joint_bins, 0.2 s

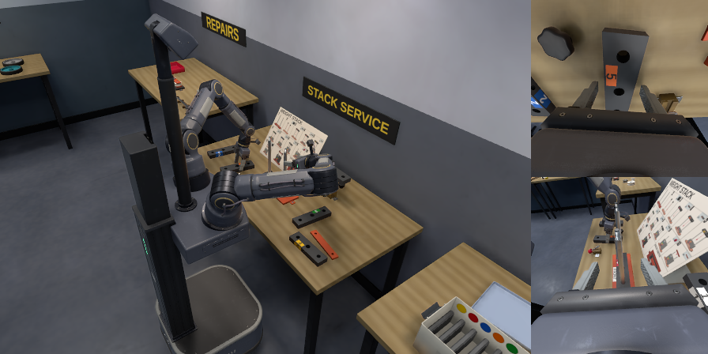R joints 35 65 50 92 1 40 83, 511 -6 971, -1 91 -42, 100 0 0, 76. L joints 32 60 6 81 -43 51 -5, 437 400 751, -26 4 -96, -18 -98 1, 76. Torso joints 561. Base. Camera -383 -1133 1897, 45 68 -58, 84 -55 0

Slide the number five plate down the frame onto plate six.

128 128 128 128 128 128 128 176 128 133 126 126 127 125 129 176 128 128 128 128
